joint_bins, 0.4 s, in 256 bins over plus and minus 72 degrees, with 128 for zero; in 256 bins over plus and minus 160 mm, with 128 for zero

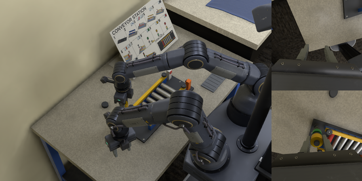R joints -49 75 -23 51 8 69 12, 510 173 164, -1 0 -100, 40 -91 0, 35. L joints 12 7 -14 117 -22 49 -33, 336 378 216, 0 0 -100, -36 -93 0, 48. Torso joints 580. Base. Camera -191 850 1447, 43 -47 -77, -76 -65 -3

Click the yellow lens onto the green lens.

128 129 128 129 128 126 128 1 128 128 128 128 128 128 128 111 128 128 128 128
